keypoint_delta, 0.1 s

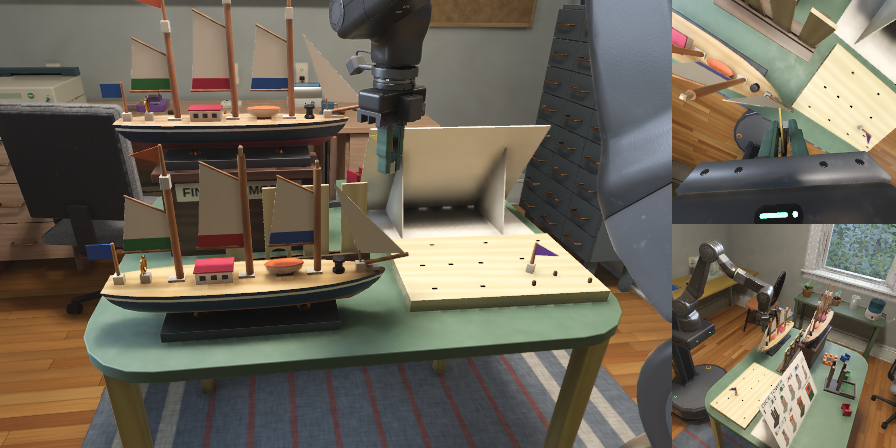R 90 245 724, 0 100 0, 71 0 71, 14. Base. Camera 524, 1 44 90, 100 -2 0

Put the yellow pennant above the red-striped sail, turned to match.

R467481497512500508487500494 B500500500
